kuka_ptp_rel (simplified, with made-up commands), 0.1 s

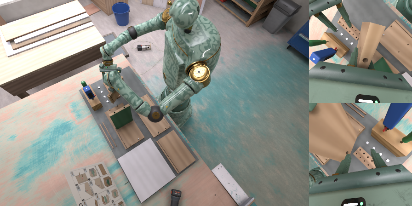R joints 59 25 -53 88 95 -88 1, 546 -48 180, 17 54 -82, 95 -31 0, 60. L joints 72 23 -54 91 118 -122 -35, 511 75 256, 2 -31 -95, -70 68 -23, 16. Torso joints 370. Base. Camera 467 673 1183, -16 -42 -89, -96 28 4

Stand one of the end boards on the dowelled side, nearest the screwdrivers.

R: PTP_REL {A1 -0.01, A2 0.02, A3 -0.01, A4 0.08, A5 -0.02, A6 -0.01, A7 0.06}
L: PTP_REL {A1 1.84, A2 -2.49, A3 -1.04, A4 -4.62, A5 0.36, A6 -3.97, A7 -5.11}
L: GRIP(0.0)
